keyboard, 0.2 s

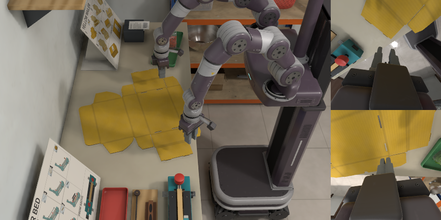R -17 1244 1393, 0 100 0, -24 0 97, 4. L 101 1219 982, 1 100 -1, 72 0 70, 22. Base. Camera 1344, 0 73 68, 100 0 0

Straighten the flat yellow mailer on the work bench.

R> a25 f23 w24 q2 x4 L> a15 f7 w31 e8 x10
